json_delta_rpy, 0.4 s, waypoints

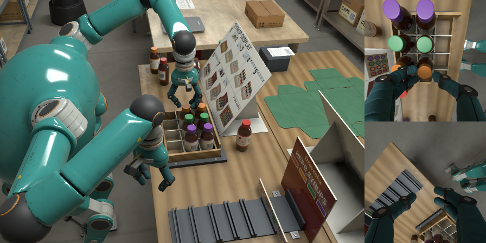R 311 -398 191, 0 0 -100, -76 66 0, 35, tips 0 -27 146, 12 25 147, -12 25 146. L 459 -42 145, 3 -3 -100, -100 5 -4, 28, tips 0 23 144, 12 -23 146, -12 -21 145. Base. Camera 291 -908 856, 13 73 -67, 99 -17 1

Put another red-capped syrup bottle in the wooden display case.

{"right": {"position": {"x": -0.3, "y": 0.0, "z": 0.1}, "grip": 0.27, "thumb": {"thumb_x": 0.0, "thumb_y": 0.0, "thumb_z": 0.1}, "index": {"index_x": 0.0, "index_y": 0.1, "index_z": -0.1}, "middle": {"middle_x": 0.0, "middle_y": -0.6, "middle_z": -0.1}}, "left": {"position": {"x": -8.2, "y": 67.1, "z": 36.0}, "rotation": {"roll": 0.3, "pitch": 0.5, "yaw": -0.4}, "grip": 0.28, "thumb": {"thumb_x": 0.0, "thumb_y": 4.0, "thumb_z": 1.0}, "index": {"index_x": 0.0, "index_y": -2.9, "index_z": 0.0}, "middle": {"middle_x": 0.0, "middle_y": -4.5, "middle_z": 1.2}}, "base": {"forward": -0.2, "left": 0.1, "turn_left": 0.0}}
